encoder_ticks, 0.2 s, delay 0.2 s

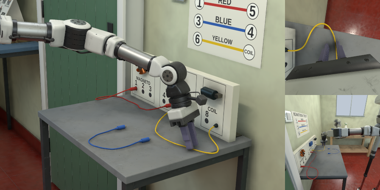R joints 5 85 102 62 89 57 -1, 790 -443 818, 13 -31 -94, -92 -40 1, 24. Torso joints 673. Base. Camera -95 -1470 1405, 54 79 -31, 83 -56 2
2103,3009,3211,2751,3059,2698,2038,24,673,0,0,2048

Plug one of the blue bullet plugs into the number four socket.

2067,3043,3216,2829,3070,2709,1957,24,673,0,0,2048
